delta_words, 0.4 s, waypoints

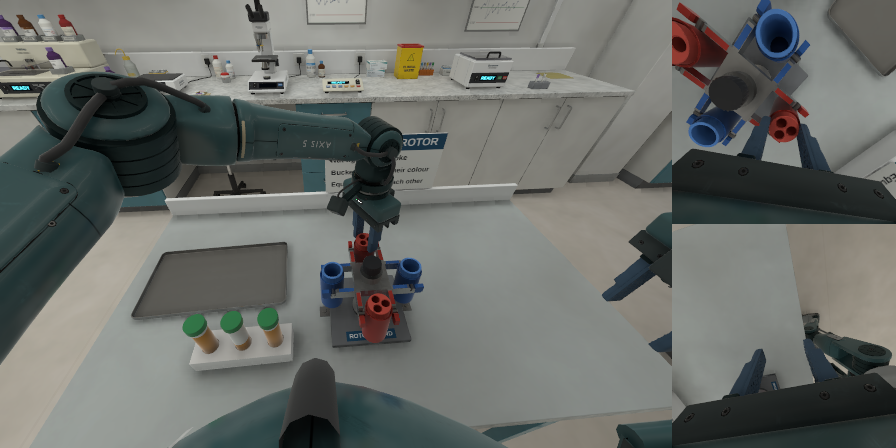R 369 288 153, 0 100 0, 8 0 -100, 53. L 61 373 369, -1 100 1, -53 -1 85, 38. Base. Camera 522, 0 67 74, 100 0 0

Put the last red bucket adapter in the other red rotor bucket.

R right 0 L open 15 B500500500
